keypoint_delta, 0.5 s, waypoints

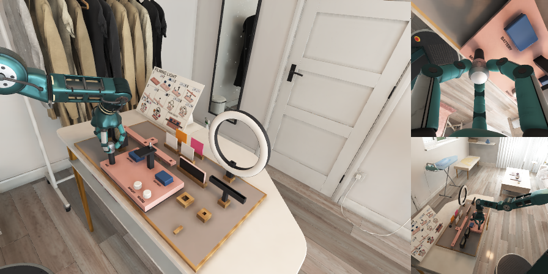R -306 473 669, 0 100 0, 91 0 -41, 27, tips 0 -23 152, 18 11 152, -18 11 152. Base. Camera 595, 6 51 86, 99 -11 0

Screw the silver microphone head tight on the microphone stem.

R500498500518500502480500499t500514494i482490490m518490490 B500500500
